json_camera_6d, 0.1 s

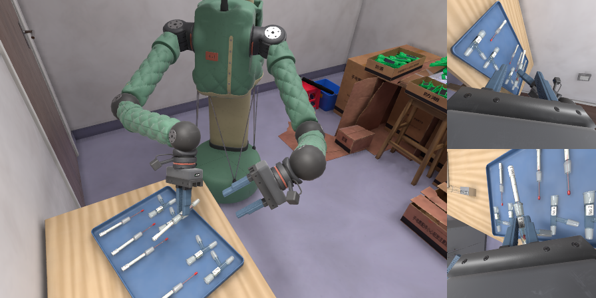R -114 173 826, -3 100 4, -71 -5 70, 14. L 27 136 739, -87 49 9, -50 -82 -28, 59. Camera 762, 0 -77 -64
{"right": {"position": [-0.114, 0.173, 0.826], "rotation": [-0.701, 0.010, -0.713, -0.712, -0.050, 0.700], "gripper": 0.014}, "left": {"position": [0.027, 0.136, 0.739], "rotation": [0.061, 0.283, -0.957, -0.497, -0.823, -0.275], "gripper": 0.059}}

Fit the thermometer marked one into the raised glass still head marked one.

{"right": {"position": [-0.111, 0.195, 0.830], "rotation": [-0.678, -0.019, -0.735, -0.716, -0.206, 0.666], "gripper": 0.000}, "left": {"position": [0.055, 0.135, 0.734], "rotation": [0.059, 0.284, -0.957, -0.498, -0.823, -0.275], "gripper": 0.059}}
